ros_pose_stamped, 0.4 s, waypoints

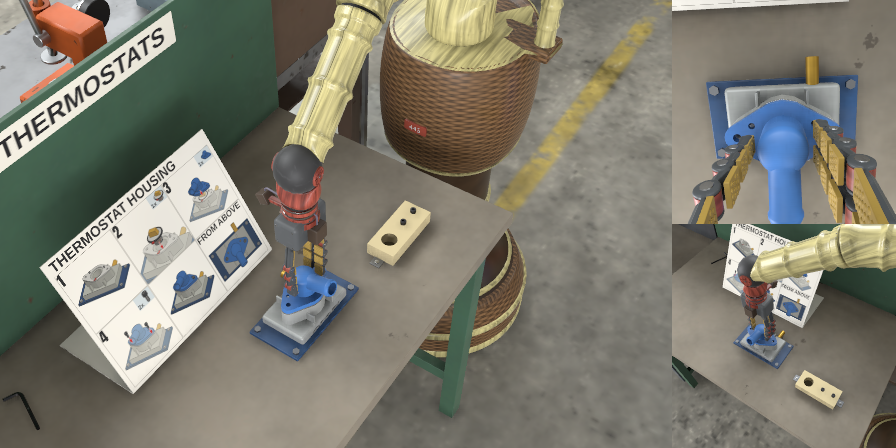R 785 114 114, 0 0 -100, -100 -2 0, 57. Camera 1595 789 1405, -54 -40 -74, -59 81 -1
pose: {position: {x: 0.7852, y: 0.1137, z: 0.1136}, orientation: {x: 0.714, y: -0.700, z: 0.001, w: 0.002}}
gripper: {position: 0.0571}

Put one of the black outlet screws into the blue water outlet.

pose: {position: {x: 0.7845, y: 0.1144, z: 0.1461}, orientation: {x: 0.714, y: -0.700, z: 0.001, w: 0.000}}
